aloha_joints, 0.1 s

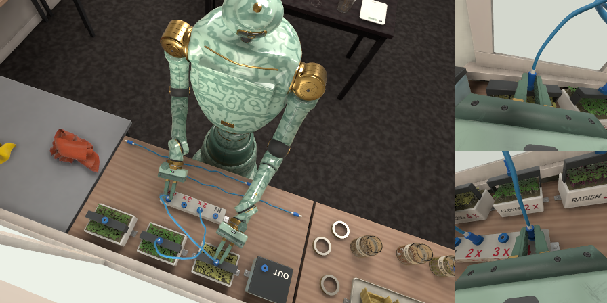R joints -2 7 -22 104 -7 -43 37, 484 -129 72, 87 12 -48, 14 -99 -1, 14. L joints 21 -1 -9 72 17 -5 -12, 648 152 133, 98 -18 -10, -18 -98 1, 14. Torso joints 383. Base. Camera 747 139 1226, -43 -8 -90, -34 94 7
[0.367, -0.012, -0.166, 1.258, 0.296, -0.087, -0.205, 0.13, -0.034, 0.116, -0.384, 1.823, -0.122, -0.756, 0.643, 0.13, 0.383, 0.000, 0.000, 0.000]

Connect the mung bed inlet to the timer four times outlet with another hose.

[0.397, 0.049, -0.235, 1.214, 0.348, -0.108, -0.173, 0.04, 0.003, 0.165, -0.409, 1.785, -0.030, -0.769, 0.617, 0.00, 0.382, 0.000, 0.000, 0.000]
